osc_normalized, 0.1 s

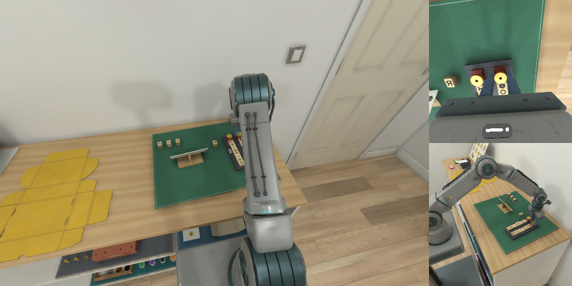R 662 -134 58, 1 0 -100, 3 -100 0, 27. Base. Camera 3 133 718, 67 -14 -72, -20 -98 0

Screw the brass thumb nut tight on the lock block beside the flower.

[0.000, 0.000, 0.000, 0.008, 0.001, -0.331, 0.60, 0.000, 0.000, 0.000]
